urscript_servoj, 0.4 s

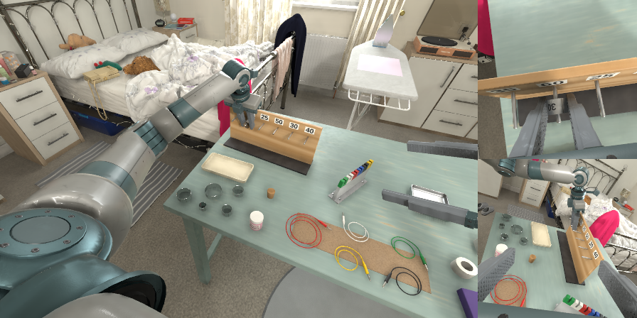R joints 43 24 -19 117 -95 80 -37, 572 -18 317, 18 90 -39, 95 -6 29, 128. L joints 57 45 -38 78 51 -89 -157, 758 485 128, 39 5 -92, 13 -99 0, 29. Torso joints 687. Camera 110 64 640, 60 43 -67, 59 -81 1
servoj([0.7543, 0.4213, -0.3241, 2.0394, -1.6521, 1.3983, -0.6468]) # right
rq_move(0) # right
servoj([0.9898, 0.7899, -0.6682, 1.3684, 0.8851, -1.5488, -2.7376]) # left
rq_move(197) # left
set_torso([0.687])

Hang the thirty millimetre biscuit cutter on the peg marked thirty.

servoj([0.7547, 0.4216, -0.3235, 2.0386, -1.6511, 1.3985, -0.6471]) # right
servoj([0.8940, 0.8607, -0.6327, 1.6333, 0.9086, -1.6278, -2.5831]) # left
rq_move(213) # left
